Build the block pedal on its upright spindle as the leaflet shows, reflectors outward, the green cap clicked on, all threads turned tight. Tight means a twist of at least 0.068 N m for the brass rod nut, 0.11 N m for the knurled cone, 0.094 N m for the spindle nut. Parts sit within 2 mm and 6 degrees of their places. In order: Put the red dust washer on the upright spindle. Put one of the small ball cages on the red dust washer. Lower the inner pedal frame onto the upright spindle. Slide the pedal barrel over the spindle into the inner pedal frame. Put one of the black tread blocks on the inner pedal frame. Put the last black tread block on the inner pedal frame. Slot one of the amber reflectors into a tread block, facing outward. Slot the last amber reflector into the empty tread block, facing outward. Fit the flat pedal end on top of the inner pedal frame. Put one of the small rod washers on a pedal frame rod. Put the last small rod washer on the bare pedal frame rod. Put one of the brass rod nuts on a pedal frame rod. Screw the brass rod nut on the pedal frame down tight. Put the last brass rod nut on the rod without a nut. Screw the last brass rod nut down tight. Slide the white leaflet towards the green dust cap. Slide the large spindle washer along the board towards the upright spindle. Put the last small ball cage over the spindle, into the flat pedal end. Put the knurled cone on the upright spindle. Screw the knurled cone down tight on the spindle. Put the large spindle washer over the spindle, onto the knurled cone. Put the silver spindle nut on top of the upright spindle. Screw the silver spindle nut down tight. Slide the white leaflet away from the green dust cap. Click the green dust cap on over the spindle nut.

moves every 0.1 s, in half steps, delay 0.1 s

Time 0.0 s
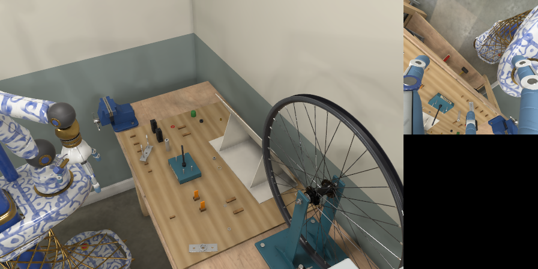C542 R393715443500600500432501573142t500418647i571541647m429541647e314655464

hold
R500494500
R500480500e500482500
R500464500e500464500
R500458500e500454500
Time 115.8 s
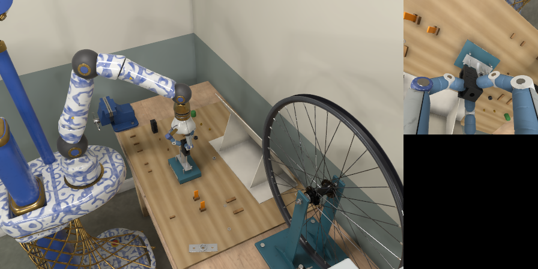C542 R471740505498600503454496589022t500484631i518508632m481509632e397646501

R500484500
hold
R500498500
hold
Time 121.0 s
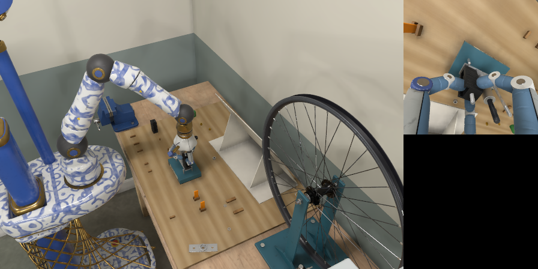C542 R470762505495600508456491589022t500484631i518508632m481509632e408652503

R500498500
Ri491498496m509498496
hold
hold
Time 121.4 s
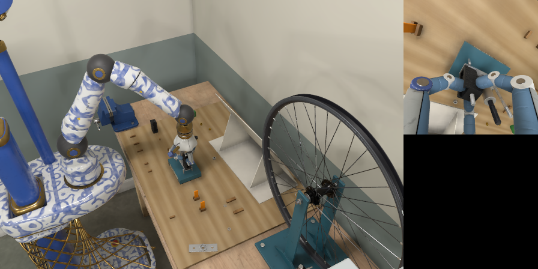C542 R471762505495600508456491589022t500484630i518507631m481508631e408651503

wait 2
Rt500501499i494499497m506499497
Rt500501500i499500500m501500500
Rt500499500i501500500m499500500
Rt500498500i502501500m498501500
Rt500497500i502501500m498501500
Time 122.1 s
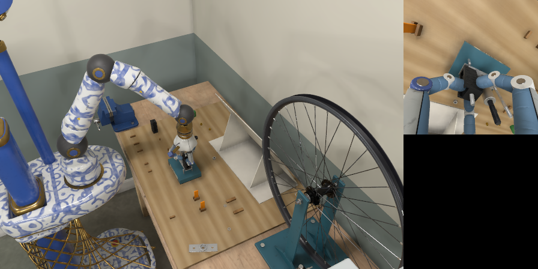C542 R470762505495600508456491589023t500483630i519508632m480508632e408651503

Rt500497500i502502500m497502500
Rt500490501i506505500m494505500
Rt500485503i507506501m494506501
R500500500t500485503
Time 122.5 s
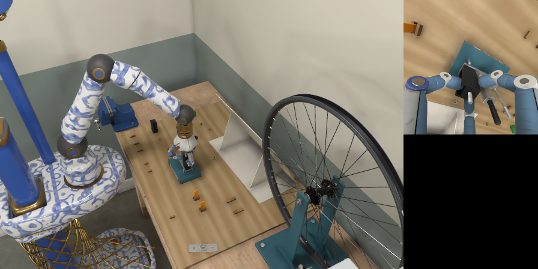C542 R470762505495600508456491589034t500477631i523511632m476511632e408651503

Rt500488502i503503500
Rt500498500i501502500
Rt500503500m500501500
R500492500t500505499
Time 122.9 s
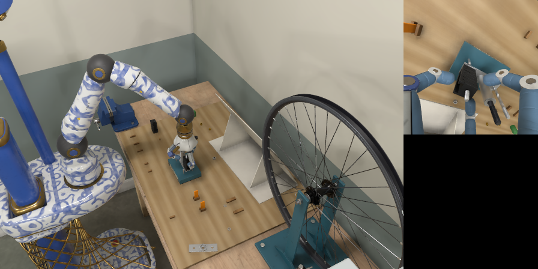C542 R470762505495600508456491589048t500466633i527515633m473515633e408651503

R500472500
R498448504
R493424510497500501500t500501500
R483422527
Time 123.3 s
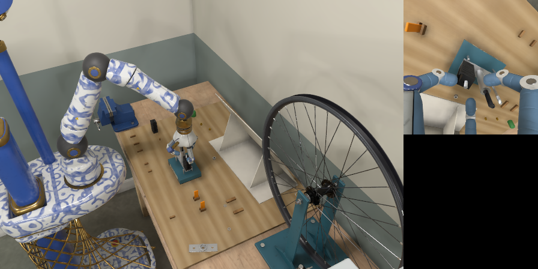C542 R470754506495600508456491589046t500468632i527515633m473515633e405650502

R466448557498500499500
R450480582498500499500
R445502593496500498500
R445512593
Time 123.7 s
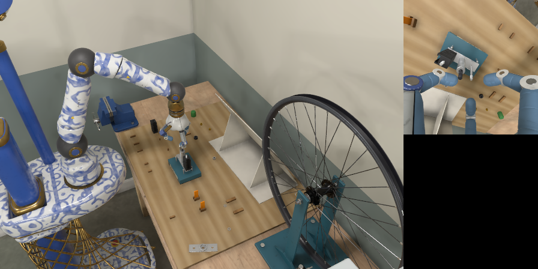C542 R461746521497600505456494589046t500469632i527515633m473515633e393645503

R445514593498500499500
R443514592498500499500
R442514594498500499500
R445514593498500499500
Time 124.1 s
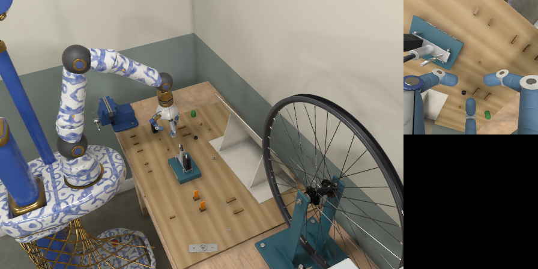C542 R450748538498600503456496590046t500469632i527515633m473515633e389644505

R445514593
R445514593498498499500
R445512593
R445514593498500499500e490512545
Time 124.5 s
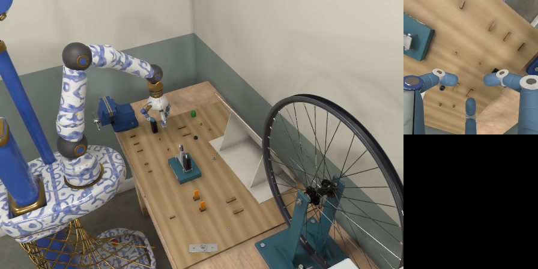C542 R438751558499600501455499589046t500469632i527515633m473515633e387645511

R445520591
R450530582498500499500
R466546557
R479554532501500498500
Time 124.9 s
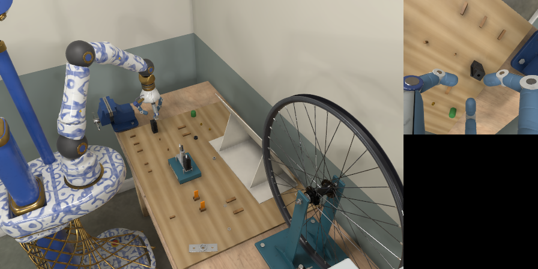C542 R427758577500600499455501589046t500469632i527515633m473515633e386649524

R491548513
R498532504
R501514498
hold
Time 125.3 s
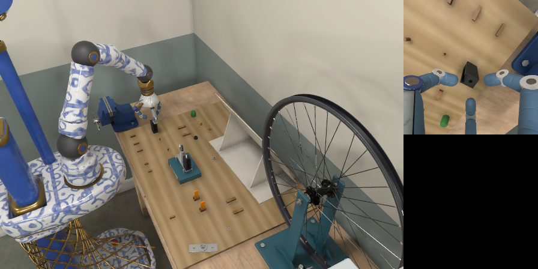C542 R425766579500600500456501590046t500469632i527515633m473515633e388652528

hold
R500500500
R502508501
R504524502
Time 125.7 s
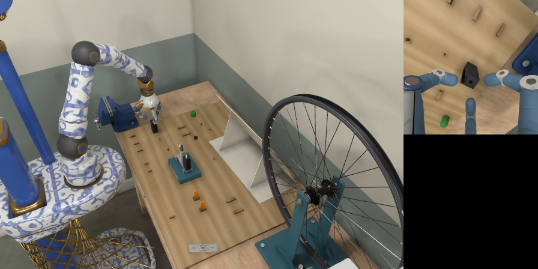C542 R425766579500600500456500590046t500469632i527515633m473515633e388652528

R504536502
R502538501
R500530500
hold
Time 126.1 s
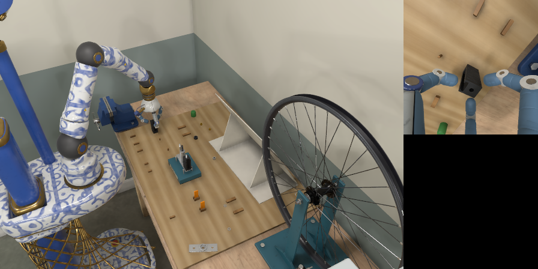C542 R426774579500600500456500590046t500469632i527515633m473515633e391655532

hold
hold
R500500500t500503500i496498500m504498500
hold
Rt500503500i496498500m504497500
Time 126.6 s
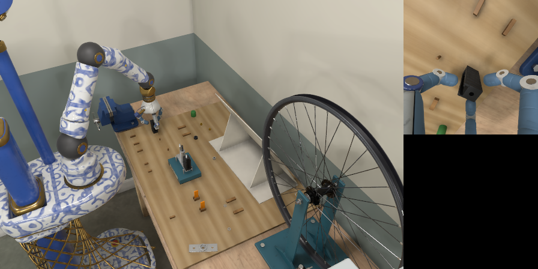C542 R426774579500600500456500590045t500470632i526515633m474515633e391655532

Rt500506500i496497500m504497500
Ri496497500m504497500
Ri496497500m505498500
Rt500503500i495498500m505498500
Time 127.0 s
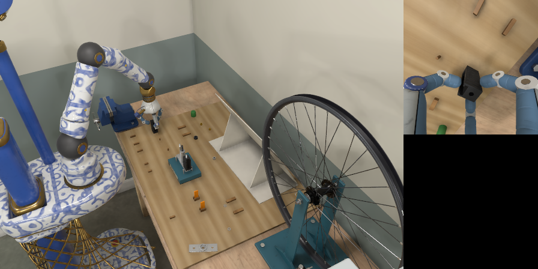C542 R426774579500600500456500590031t500476632i521511633m479511633e391655532

Rt500503500i495498500m505498500
Rt500503500i500501500m500500499
Rt500504500i500501499m500500499
Rt500504500
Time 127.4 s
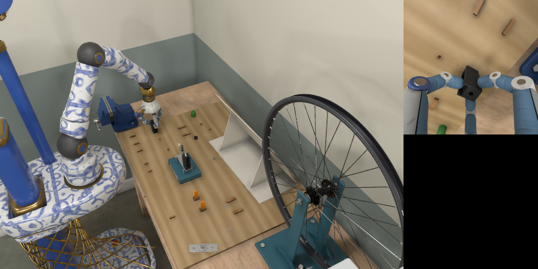C542 R426774579500600500456500590026t500479633i519510633m481510633e391655532

Rt500499500i499500500
Rt500500499i495497498m504498498
Rt500503497i492495496m508496496
Rt500506496i490494494m510495494
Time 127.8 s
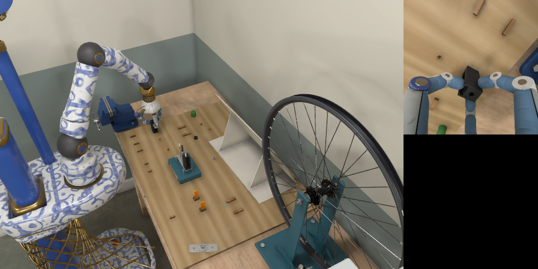C542 R426774579500600500456500590025t500481632i518510633m481510632e391655532

hold
Rt500504498
hold
hold
R501478498500506500500
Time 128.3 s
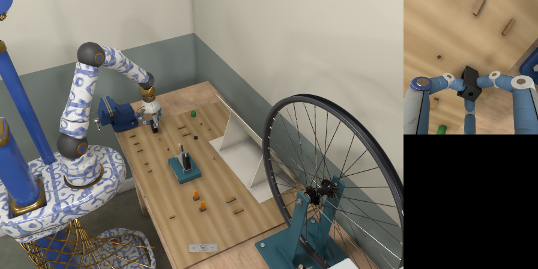C542 R426774579500600500456500590022t500483631i519509632m482509632e391655532

R503456495500516500500
R508444484500540500500
R517444473500566500500
R523452460500580500500
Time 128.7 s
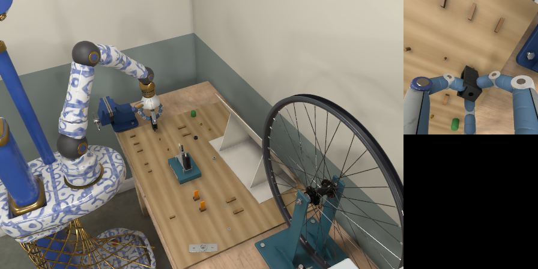C542 R427765577500600500475500597022t500484631i519509632m482509632e388652528

R529462450500584500500
R531470444500584500500
R531474444500584500500e487488482
R532474442497582501500
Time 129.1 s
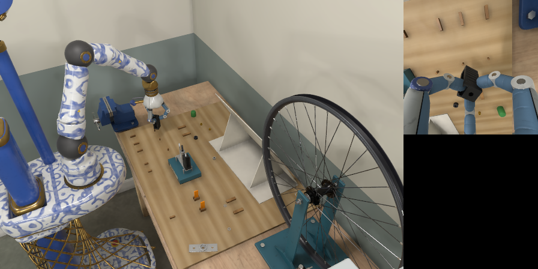C542 R434757565500600501542499591022t500484630i519508632m482509632e384647521

R532474442497582501500
R534474443498582499500
R534474443498582499500
R532474442498584499500
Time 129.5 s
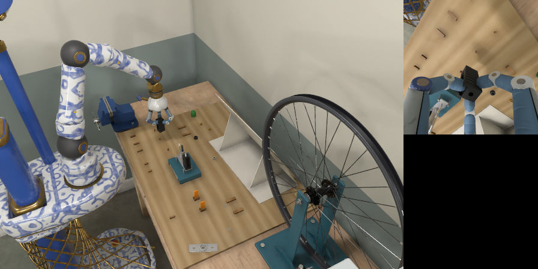C542 R440752554500600500582500557022t500484630i519508632m482509632e383646517

R532474442500584500500
R532474442500582500500
R532476442498582499500t500502499i489497494m510497495
R531476444498582499500
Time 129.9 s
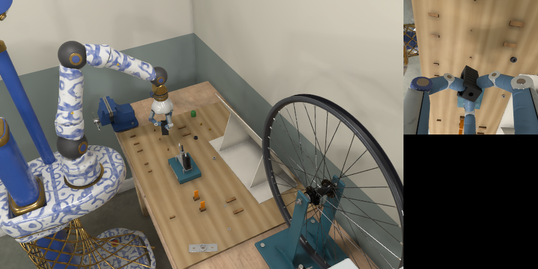C542 R447747542500600500600500499022t500484630i519508632m482509632e383644513

R533474445498582499500
R532474442498584499500
R532474442498584499500
R532474442500582500500e505502503
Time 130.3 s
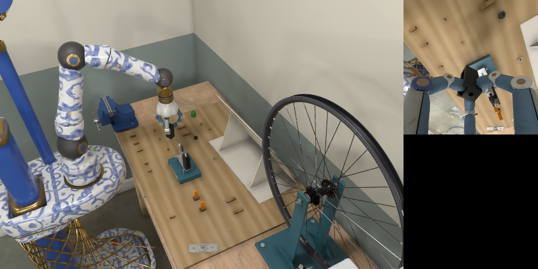C542 R454742530500600500581500442022t500484631i519509632m482509632e383644511

R533476445500576500500e507504508
R527480458498554499500
R519486467498528499500
R509492482
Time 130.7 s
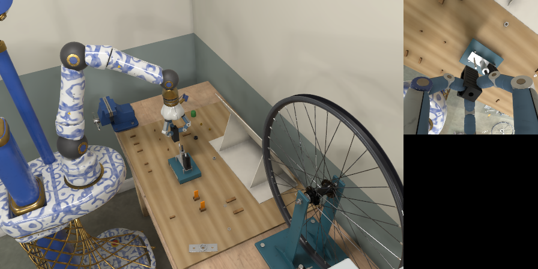C542 R461737519500600500545500411022t500484631i519509632m482508632e386644512

R503496495498502499500
hold
hold
hold
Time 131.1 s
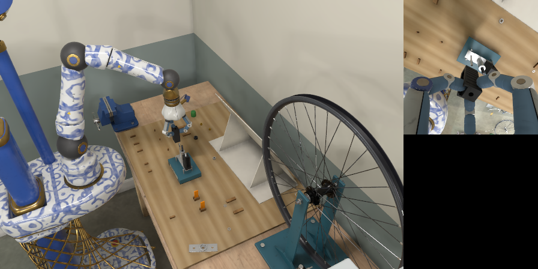C542 R461736518500600499544499410022t500484631i519509632m482508632e386644511

R502504501501500498500
R504508502504500497500
R505510503504500497500
R505508503502500496500
R504508505502500496500i489498494m511498494
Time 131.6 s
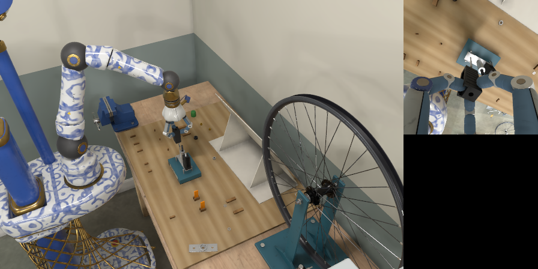C542 R462738519501600501544500410022t500484631i519509632m482508632e386645512

R504508505503500495500
R504510502
R504508502504500497500
R502508501
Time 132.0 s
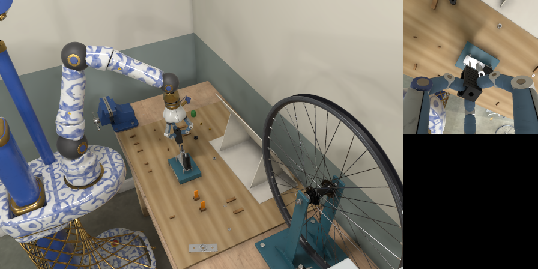C542 R463740520504600502544500410022t500484631i519509632m482509632e386645512

R500506500
R500504500
R500504500
R500506500
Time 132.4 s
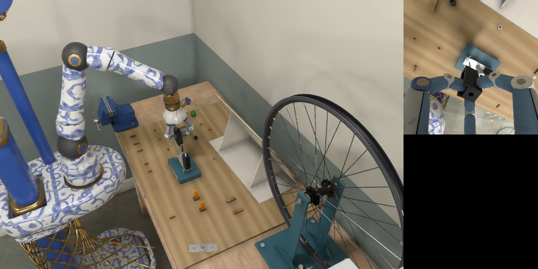C542 R463741520505600504544501410022t500484631i519509632m482509632e387645512

hold
R500506500
R500508500
R500508500
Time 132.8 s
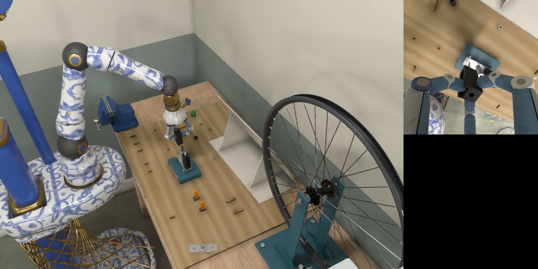C542 R463742520505600504544501410022t500484630i518509632m482509632e387645512

R500506500
R498506499
Rt500500501i488498494m512498494
hold
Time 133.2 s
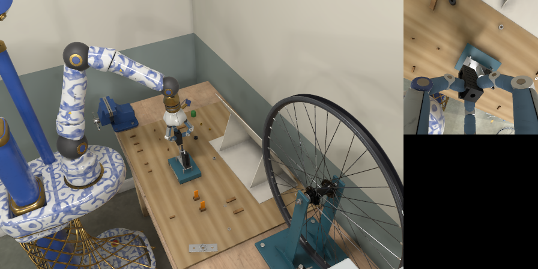C542 R463743520505600504544501410022t500485629i518509632m482509632e387645513

hold
R503488499
R503474499
R500470500
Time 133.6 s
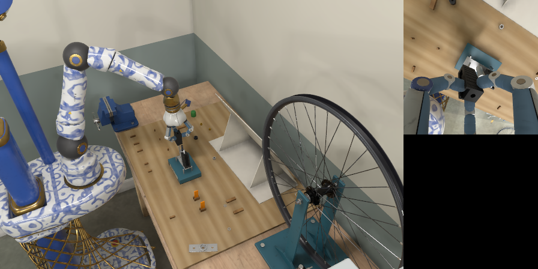C542 R463742520505600504544501410022t500484631i519509632m482509632e386645512

R500474500
R500484500
hold
R500498500
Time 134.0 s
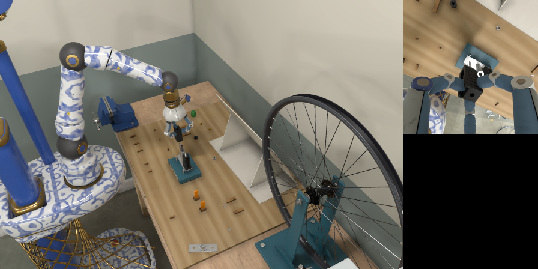C542 R463737520505600504544501410022t500484631i519509632m482509632e385644510

hold
R498500499497500501500
R496498498491500500500
R496496495487500500500
R496494495484502501500
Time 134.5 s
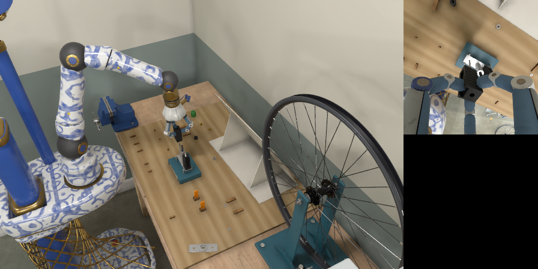C542 R463737519505600501544499410022t500484631i519509632m482509632e385644511

R496496495484502501500
hold
R499498497496500500500
hold
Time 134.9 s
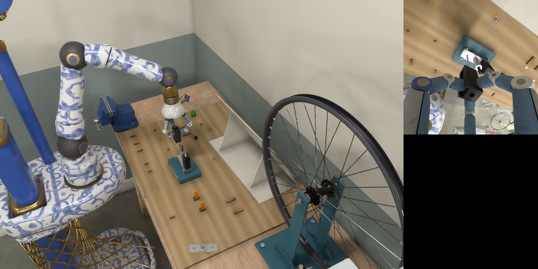C542 R462737518505599491543490410022t500484631i519509632m482509632e384645513

hold
R499500502
R503502504501500498500
R503506506504500497500
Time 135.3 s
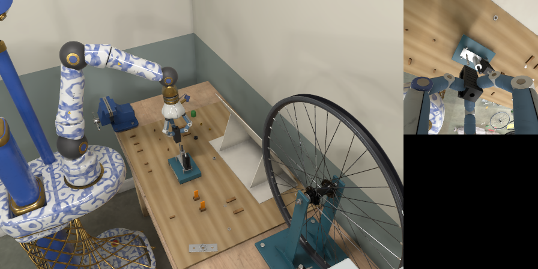C542 R462737519505599490543489411022t500484631i519509632m482509632e384645513

R503508506
R504508505504502497500
R505508507504502497500
R505506507504502497500
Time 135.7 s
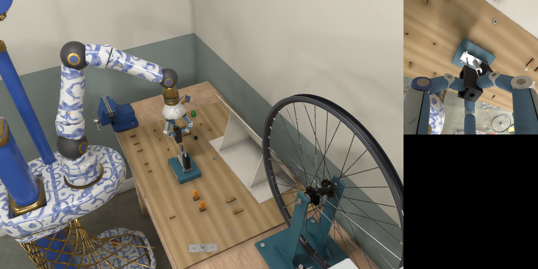C542 R463738520507600493542491410022t500484631i519509632m482509632e385645514

R504506505
R501506503t500500501i488499493m512499493
R500506500
R500506500
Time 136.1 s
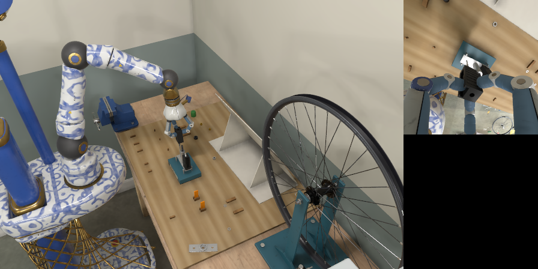C542 R464740521507600494542491410022t500484631i519509632m482509632e385645514

R500506500
R500504500
R500504500
R500504500
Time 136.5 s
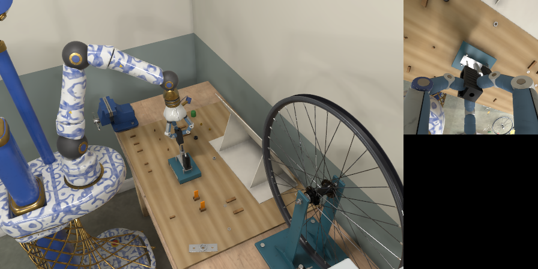C542 R464741521507600494542491410022t500484631i519509632m482509632e386645515

R500504500i488499494
R498506499
R498506499m512499494
R500500500
